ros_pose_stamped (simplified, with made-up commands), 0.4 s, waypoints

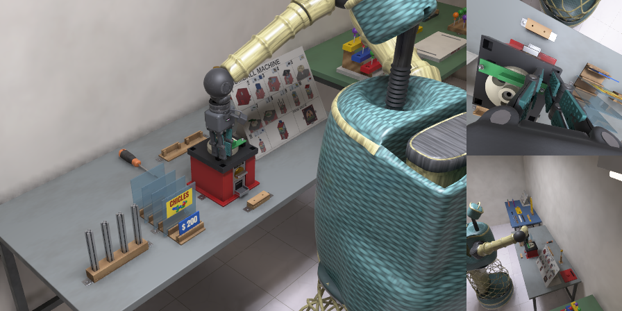R 576 119 184, -2 -2 -100, -30 95 -1, 16. Base. Camera -712 978 1191, 68 -48 -55, -58 -82 0
pose: {position: {x: 0.5758, y: 0.1189, z: 0.1843}, orientation: {x: 0.153, y: -0.988, z: 0.007, w: 0.012}}
gripper: {position: 0.0157}
base: {forward: 0.0000, left: 0.0000, turn_left: 0.000}

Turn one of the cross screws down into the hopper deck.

pose: {position: {x: 0.5761, y: 0.1181, z: 0.1818}, orientation: {x: 0.198, y: -0.980, z: 0.005, w: 0.013}}
gripper: {position: 0.0000}
